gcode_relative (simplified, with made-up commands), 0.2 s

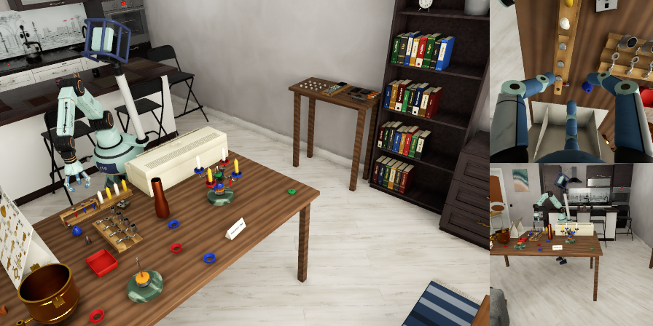R 470 163 206, 1 0 -100, 77 64 0, 57, tips 0 -37 147, 31 18 146, -32 19 146. Base. Camera 1729 1436 1230, -82 -24 -52, -25 97 -6

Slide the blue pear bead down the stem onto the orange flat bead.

G91 G1 X33.2 Y4.7 Z-30.9 A0.0 B0.0 C0.0 S57.4
